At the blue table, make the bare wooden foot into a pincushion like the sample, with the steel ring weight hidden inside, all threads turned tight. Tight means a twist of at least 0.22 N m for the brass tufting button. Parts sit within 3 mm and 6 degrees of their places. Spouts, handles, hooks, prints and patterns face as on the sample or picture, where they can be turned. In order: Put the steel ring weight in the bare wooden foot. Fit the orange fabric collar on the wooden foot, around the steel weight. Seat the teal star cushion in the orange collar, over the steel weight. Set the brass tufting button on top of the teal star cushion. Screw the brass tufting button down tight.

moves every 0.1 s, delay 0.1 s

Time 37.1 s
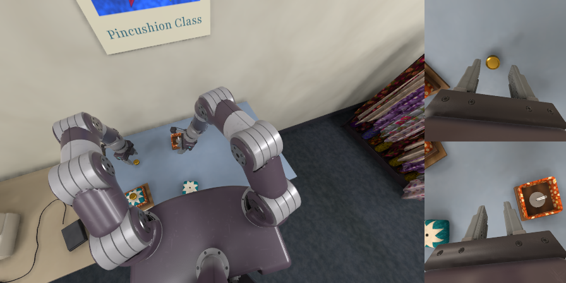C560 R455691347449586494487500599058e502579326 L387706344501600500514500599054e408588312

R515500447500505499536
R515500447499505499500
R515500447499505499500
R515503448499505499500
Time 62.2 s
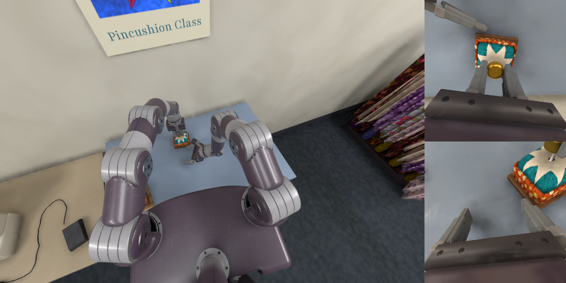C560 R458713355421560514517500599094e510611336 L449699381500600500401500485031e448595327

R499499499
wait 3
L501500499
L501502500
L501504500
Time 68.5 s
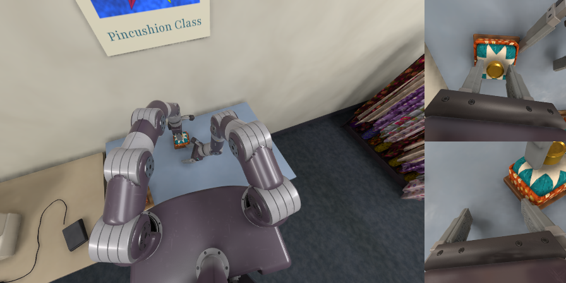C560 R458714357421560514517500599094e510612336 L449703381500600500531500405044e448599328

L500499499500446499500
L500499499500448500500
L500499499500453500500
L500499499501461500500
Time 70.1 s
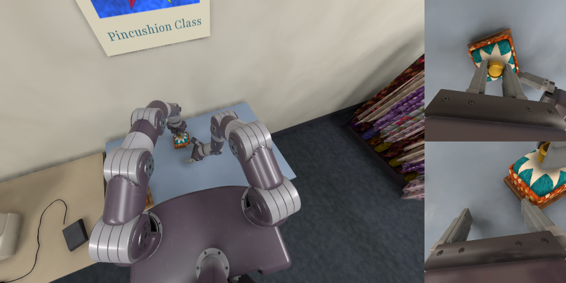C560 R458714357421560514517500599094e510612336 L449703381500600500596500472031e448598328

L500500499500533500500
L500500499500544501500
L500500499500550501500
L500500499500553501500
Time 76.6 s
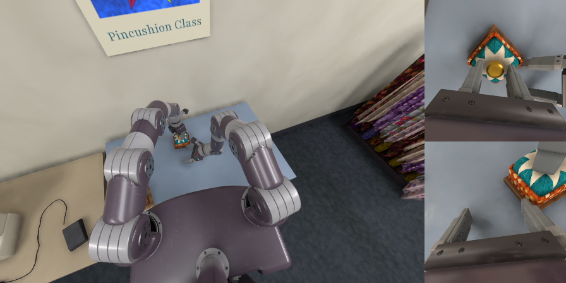C560 R458714357421560514517500599094e510612336 L449703381501600500588500452045e448599328

L501499499500478500500
L501499499500492500500
hold
L500499499500500500460
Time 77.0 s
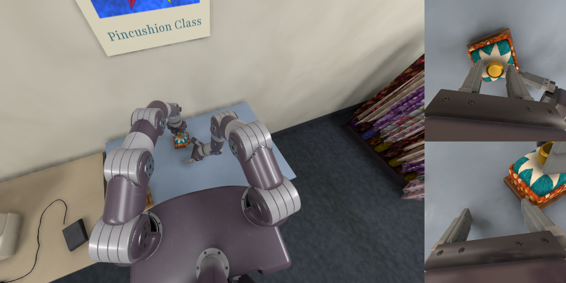C560 R458714357421560514517500599094e510612336 L449703381500600500596500471045e448599328

L500499499500501500460
L500499499500501500465
hold
hold
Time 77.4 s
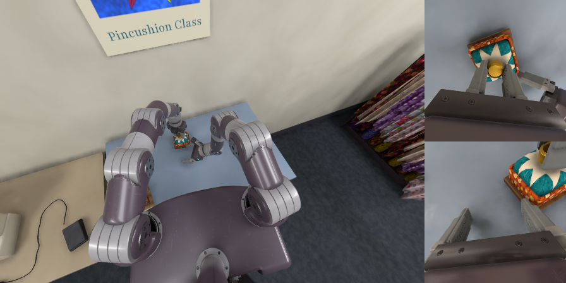C560 R458714357421560514517500599094e510612336 L449703381500600500595499470031e448599328

hold
L500500498501515501500
L500500498501532501500
L500501499500544501500
L500501499500550501500
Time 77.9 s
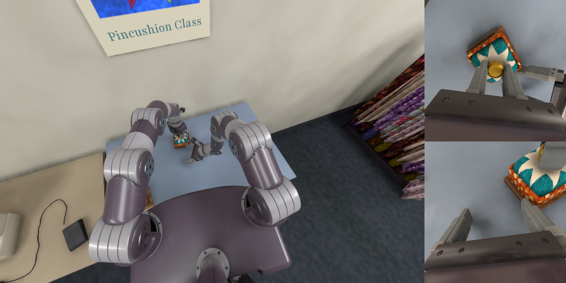C560 R458714357421560514517500599094e510612336 L449703381500600500576500435031e448599328

L500501499501553501500
L500501499501554501500
L500501499501554501500
L500501499501554501500
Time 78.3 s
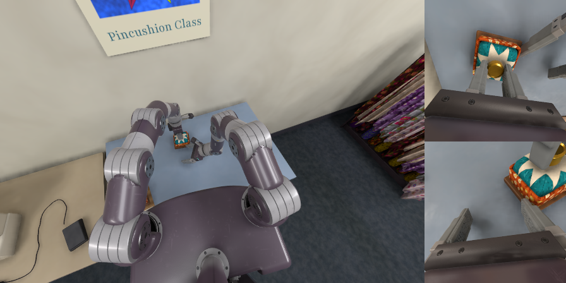C560 R458714357421560514517500599094e510612336 L449703381501600500507500400031e448599328

L500501499501554501500
L500501499501554501500
L500501499501554501500
L500501499501554500500
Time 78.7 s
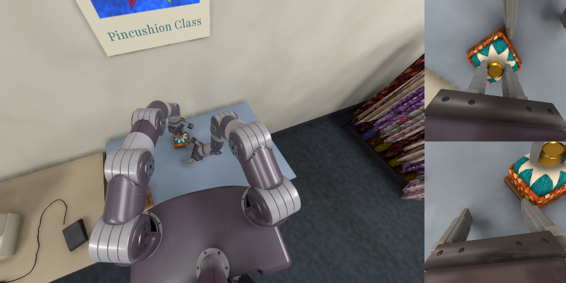C560 R458714357421560514517500599094e510612336 L449703381500600500433500426031e448599328

L500501499500554500500
L500501499500554500500
L500501499501554500500
L500501499501553500500
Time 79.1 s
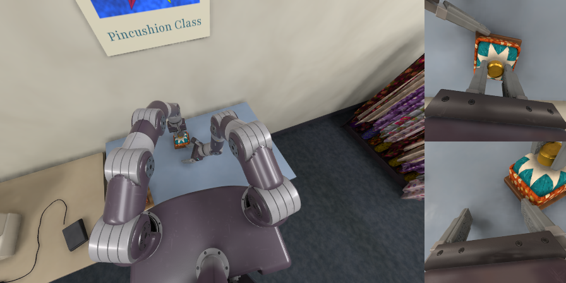C560 R458714357421560514517500599094e510612336 L449703381500600500400500497031e448599328

L500501499500554500500
L500501499500554501500
L500501498500554501500
L500501499500554501500
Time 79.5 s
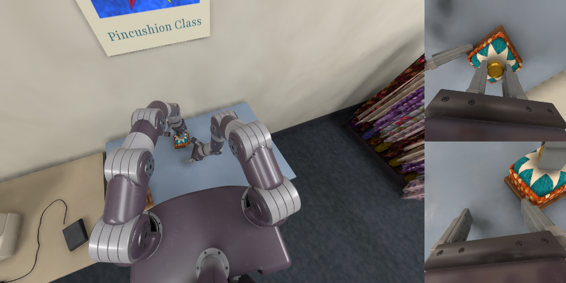C560 R458714357421560514517500599094e510612336 L449703381501600500429501570031e448599328

L500501498501554501500
L500501498501554501500
L500501499501554501500
L500501499501554501500
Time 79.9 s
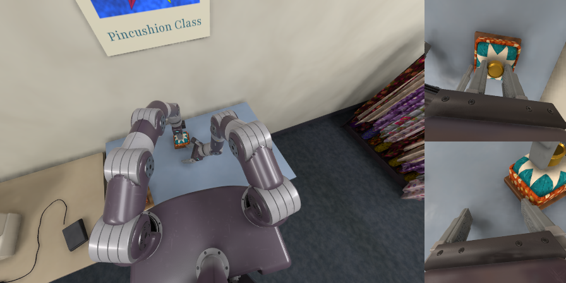C560 R458714357421560514517500599094e510612336 L449703381501600500501500600031e448599328

L500501499501554501500
L500501499501554501500
L500501499501554501500
L500501499501553500500
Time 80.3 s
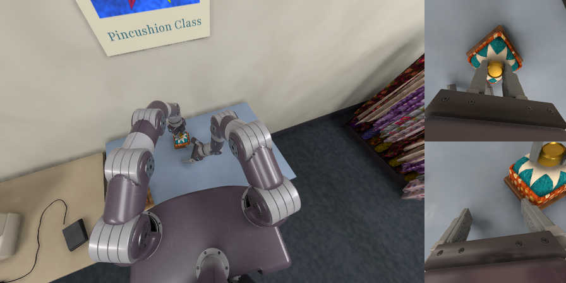C560 R458714357421560514517500599094e510612336 L449703381500600500573500569031e448599328

L500501499501547500500
L500501499501538500500
L500501498501523500500
hold
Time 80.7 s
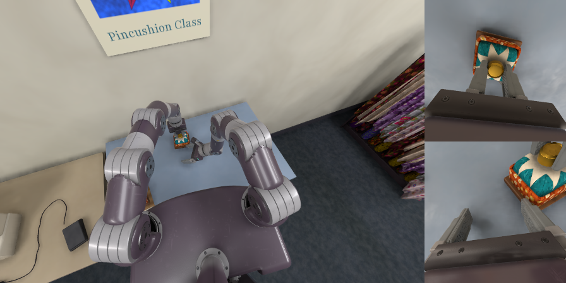C560 R458714357421560514517500599094e510612336 L449703381500600500598500519031e448599328

L500501498500501500500
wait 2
L500500498500500500514
L500499498500497500500
L500499498500484500500
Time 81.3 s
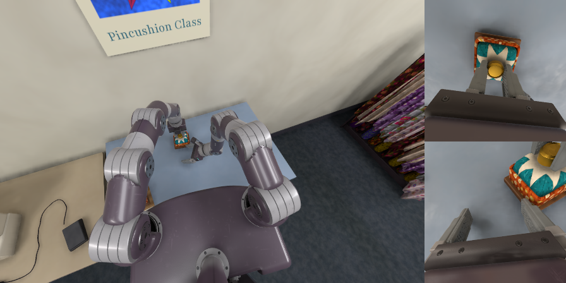C560 R458714357421560514517500599094e510612336 L449703381500600500598500519044e448599328

L500498500500469499500
L500499500500457499500
L500499499500450500500
L500499499500447500500
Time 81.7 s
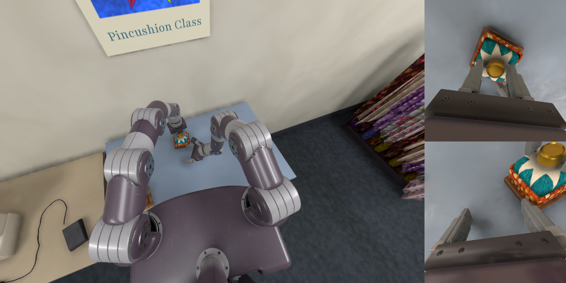C560 R458714357421560514517500599094e510612336 L449703381500600500577500564045e448599328

L500499499500446499500
L500499499500446499500
L500499499500446500500
L500499499500447500500
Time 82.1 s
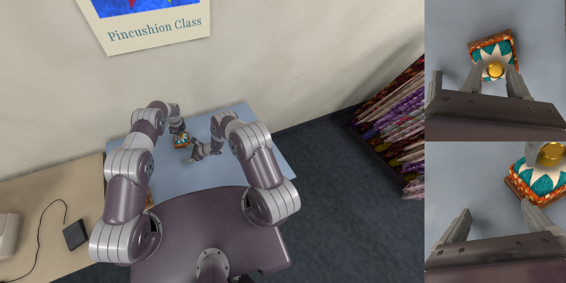C560 R458714357421560514517500599094e510612336 L449703381500600500507500600045e448599328

L500499499500447499500
L500499499500446499500
L500499499500446499500
L500499498500447499500
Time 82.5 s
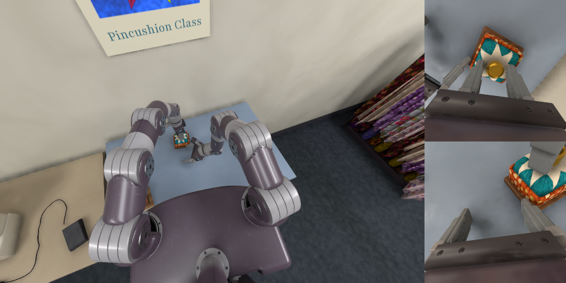C560 R458714357421560514517500599094e510612336 L449703381500600500433500574045e448599328

L500499498500446500500
L500499499500446500500
L500499499500447499500
L500499499500447499500
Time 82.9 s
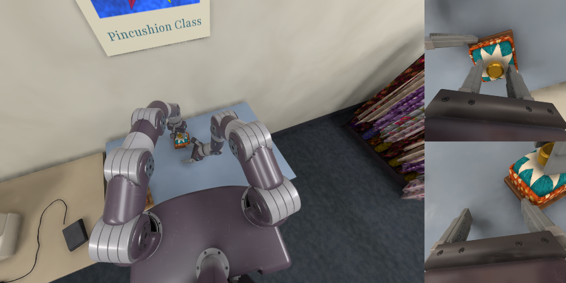C560 R458714357421560514517500599094e510612336 L449703381500600500400500503045e448599328

L500499499500446499500
L500499499500446499500
L500499499500446499500
L500499499500446499500
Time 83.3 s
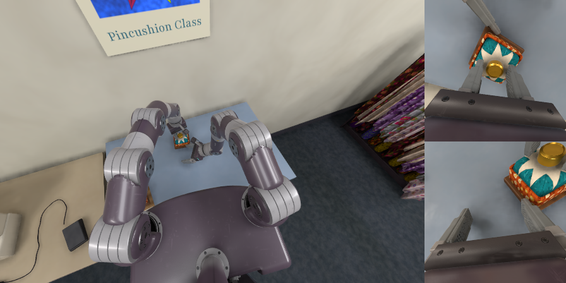C560 R458714357421560514517500599094e510612336 L449703381500600500436500423045e448599328

L500499499500447500500
L500499499500447500500
L501499499500446499500
L501499499500446499500
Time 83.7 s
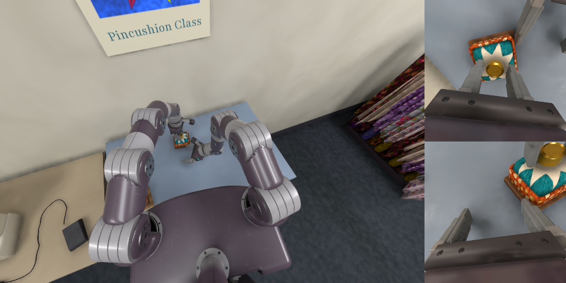C560 R458714357421560514517500599094e510612336 L449703381500600500500500400045e448599328

L500499499500446500500
L500499499500447500500
L500499499500448500500
L500499499501453500500
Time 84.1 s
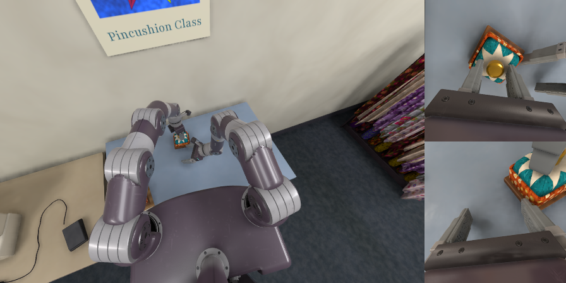C560 R458714357421560514517500599094e510612336 L449703381500600500572500431045e448599328

L500499499501461500500
L500499499500478499500
L500499499500493500500
L500499499500499500500
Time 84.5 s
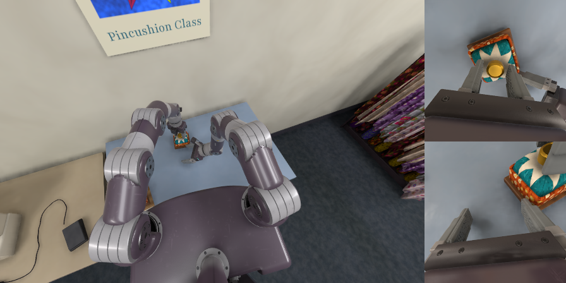C560 R458714357421560514517500599094e510612336 L449703381500600500595500470045e448599328

L500499498500500500460
L500499498500500500460
L500499499500500500469
hold
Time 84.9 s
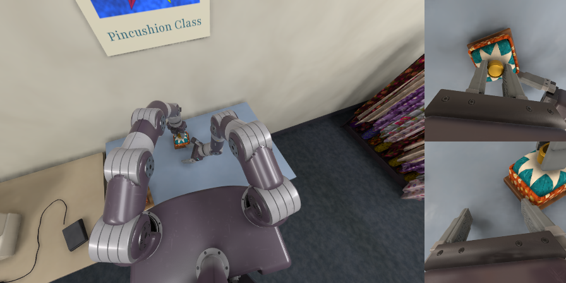C560 R458714357421560514517500599094e510612336 L449703381500600500596500471031e448599328

hold
hold
L500500499500516500500
L500500499500533500500
L500501499500544500500
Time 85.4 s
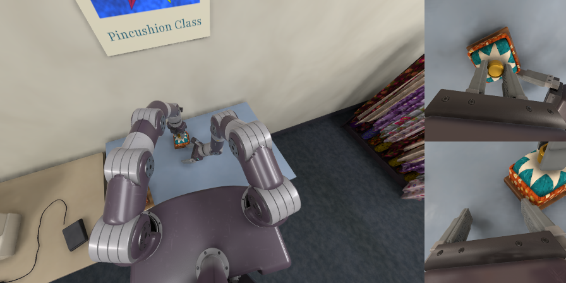C560 R458714357421560514517500599094e510612336 L449703381500600500581500442031e448599328

L501501499501550501500
L501501499501553501500
L500501499500554501500
L500501499500554501500
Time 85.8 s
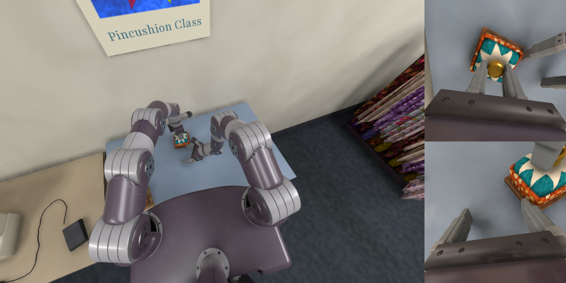C560 R458714357421560514517500599094e510612336 L449703381501600500526500403031e448599328

L500501498501554501500
L500501498501554501500
L500501498501554501500
L500501498500554501500
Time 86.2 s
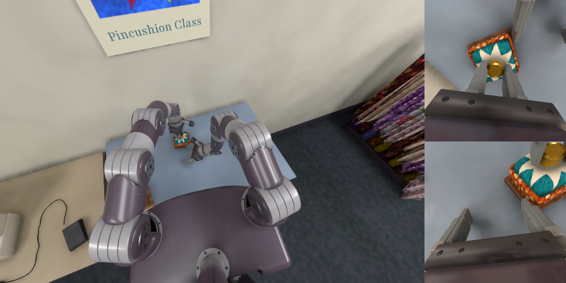C560 R458714357421560514517500599094e510612336 L449703381500600500440500420031e448599328

L500501498500554500500
L500501498500554500500
L500501498500554500500
L500501498500554500500
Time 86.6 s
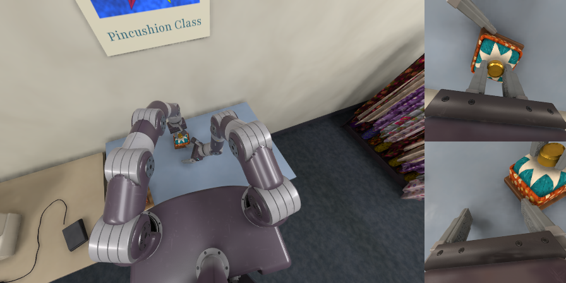C560 R458714357421560514517500599094e510612336 L449703381500600500403500478031e448599328

L500501498500554501500
L499501498501554501500
L499501498501554501500
L499501498500554501500
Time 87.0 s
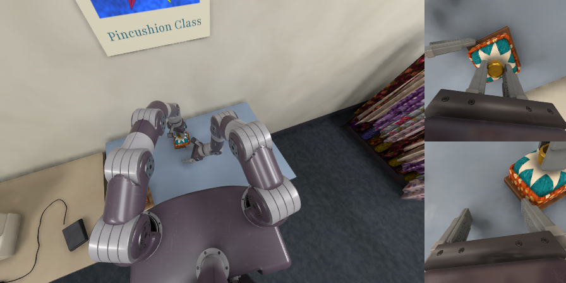C560 R458714357421560514517500599094e510612336 L449703381501600500416501555031e448599328

L500501498500554501500
L500501498501554502500
L499501498501554502500
L499501499501554501500
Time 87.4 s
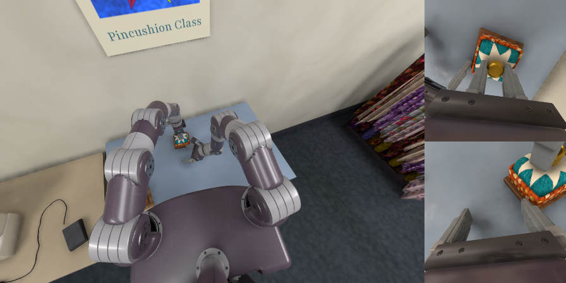C560 R458714357421560514517500599094e510612336 L449703381501600500482500598031e448599328

L499501499501554501500
L500501499501554501500
L500501499501554501500
L500501499501554500500
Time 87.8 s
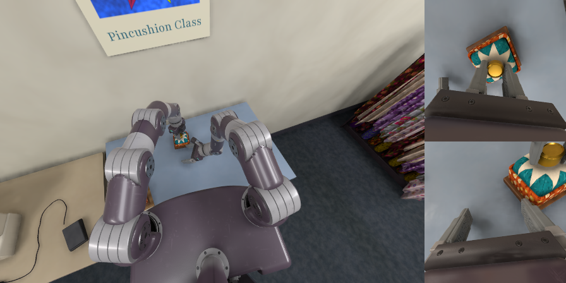C560 R458714357421560514517500599094e510612336 L449703381500600499558501581031e448600329

L500501499501553500500
L500501499501547500500
L500501499501539500500
L500501499501523500500
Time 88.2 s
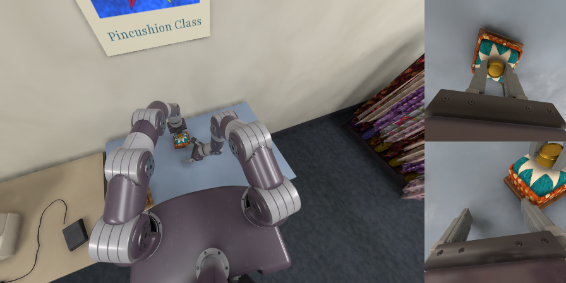C560 R458714357421560514517500599094e510612336 L449703381500600500597500525031e448599328

hold
hold
L500501499500500500500
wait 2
L500500499500500500513
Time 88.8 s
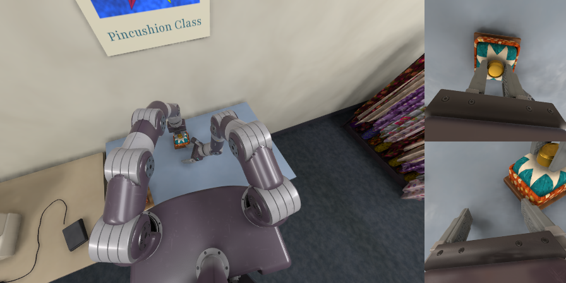C560 R458714357421560514517500599094e510612336 L449703381500600500598500518031e448599328

L500500499500497500500
L500499499500484500500
L501498499500469500500
L501498499500457499500
